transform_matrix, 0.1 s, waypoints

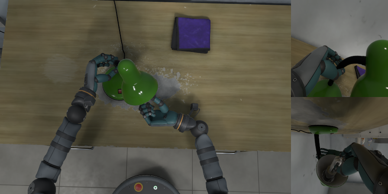R 517 23 131, 59 60 53, -24 76 -60, 10, tips 15 30 125, 15 66 125, 6 44 75, -10 40 66, -21 39 60. L 631 127 150, 49 -79 -37, -87 -44 -22, 16, tips 16 -29 124, 21 -60 126, 4 -60 125, -12 -56 121, -28 -56 109. Camera 304 15 1177, 20 0 -98, 3 -100 0
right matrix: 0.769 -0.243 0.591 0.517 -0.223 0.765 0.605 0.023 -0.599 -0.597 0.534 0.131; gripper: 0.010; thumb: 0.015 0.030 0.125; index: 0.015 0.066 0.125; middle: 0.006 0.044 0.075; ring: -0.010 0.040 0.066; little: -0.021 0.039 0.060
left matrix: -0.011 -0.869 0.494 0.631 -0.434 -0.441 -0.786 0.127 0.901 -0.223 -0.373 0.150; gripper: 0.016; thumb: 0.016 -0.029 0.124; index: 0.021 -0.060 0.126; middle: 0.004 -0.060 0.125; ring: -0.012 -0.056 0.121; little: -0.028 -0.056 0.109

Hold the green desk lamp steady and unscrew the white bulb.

right matrix: 0.775 -0.219 0.593 0.517 -0.252 0.753 0.608 0.023 -0.579 -0.621 0.528 0.131; gripper: 0.000; thumb: 0.015 0.037 0.123; index: 0.016 0.055 0.123; middle: 0.006 0.044 0.072; ring: -0.010 0.040 0.064; little: -0.021 0.039 0.058
left matrix: -0.015 -0.873 0.488 0.631 -0.433 -0.435 -0.790 0.127 0.901 -0.223 -0.371 0.150; gripper: 0.002; thumb: 0.019 -0.064 0.108; index: 0.020 -0.039 0.117; middle: 0.004 -0.050 0.120; ring: -0.011 -0.050 0.119; little: -0.028 -0.057 0.109
